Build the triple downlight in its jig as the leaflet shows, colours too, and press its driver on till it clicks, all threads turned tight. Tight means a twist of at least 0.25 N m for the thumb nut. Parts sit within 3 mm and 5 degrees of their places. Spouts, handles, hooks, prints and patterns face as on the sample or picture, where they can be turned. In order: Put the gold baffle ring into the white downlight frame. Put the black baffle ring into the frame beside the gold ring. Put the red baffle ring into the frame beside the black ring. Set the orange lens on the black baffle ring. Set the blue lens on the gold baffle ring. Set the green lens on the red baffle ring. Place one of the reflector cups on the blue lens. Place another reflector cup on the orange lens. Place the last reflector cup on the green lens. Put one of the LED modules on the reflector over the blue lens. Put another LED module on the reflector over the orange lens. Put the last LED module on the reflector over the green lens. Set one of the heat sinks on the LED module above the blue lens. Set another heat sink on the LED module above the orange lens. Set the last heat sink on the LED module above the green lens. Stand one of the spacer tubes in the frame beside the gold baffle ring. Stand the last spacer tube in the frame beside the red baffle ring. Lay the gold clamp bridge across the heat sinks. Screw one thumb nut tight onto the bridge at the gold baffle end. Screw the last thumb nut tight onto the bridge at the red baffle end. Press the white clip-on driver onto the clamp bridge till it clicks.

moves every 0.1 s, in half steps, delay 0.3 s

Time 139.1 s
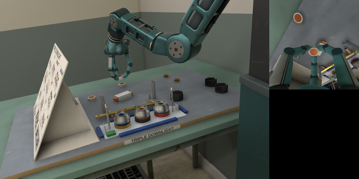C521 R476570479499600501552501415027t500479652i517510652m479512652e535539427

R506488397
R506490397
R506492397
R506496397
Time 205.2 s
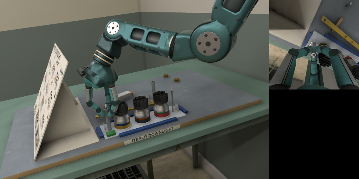C521 R470578411499600498593502536010t500487652i510506652m487508652e544526385

R500464500t500489500i511506501m492505500
R500450500500504500500
R500448500500508500500t500497500
R503464505500520500500i502501500
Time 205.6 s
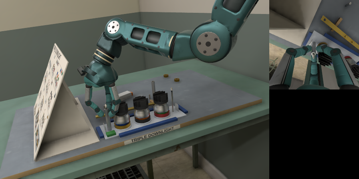C521 R470575411499600498593502536026t500478653i517510652m481511652e544526385

R508480510500532498500
R514492518500538498500
R520494528500538498500
R529496540500538498500
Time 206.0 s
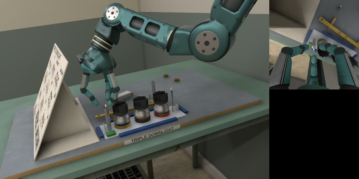C521 R471566412499600499597502526036t500473653i523513653m477513652e544526385

R536494548500538498500
R542496556502538500500
R548496565502538500500
R556498575500538498500
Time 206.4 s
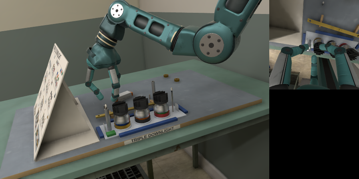C521 R476565418500600499600500498037t500473653i523513652m477513652e547527385

R560496583500536498500
R564498586502534499500
R565498588502532499500
R565498588500532498500
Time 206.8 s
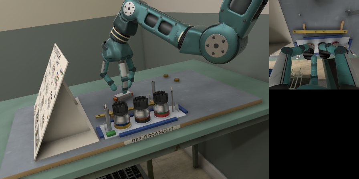C521 R486564433500600499596500471037t500473653i523513652m477513652e551528388

R563498587500530498500
R556500575502524500500
R546500563502518500500
R534500545502512499500
